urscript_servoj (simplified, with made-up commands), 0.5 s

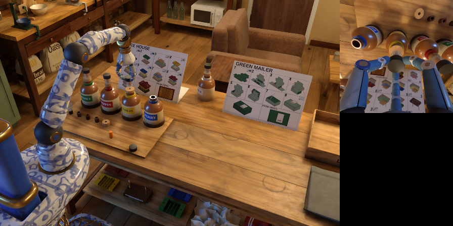R joints 17 29 16 72 -9 77 -71, 600 -61 261, 3 -2 -100, 34 94 -1, 33, tips 0 -24 146, 20 12 145, -23 12 146. Torso joints 525. Base. Camera -624 -884 1118, 72 34 -60, 43 -90 0
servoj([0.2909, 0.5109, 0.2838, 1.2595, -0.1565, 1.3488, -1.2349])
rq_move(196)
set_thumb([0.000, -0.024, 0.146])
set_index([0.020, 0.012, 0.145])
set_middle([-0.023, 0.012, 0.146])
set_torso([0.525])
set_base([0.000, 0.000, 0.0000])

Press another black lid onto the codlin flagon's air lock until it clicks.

servoj([0.2933, 0.5160, 0.2818, 1.3077, -0.1584, 1.2960, -1.2310])
rq_move(223)
set_thumb([-0.001, -0.009, 0.140])
set_index([0.001, 0.000, 0.135])
set_middle([-0.003, 0.002, 0.137])
set_base([0.000, 0.000, 0.0001])
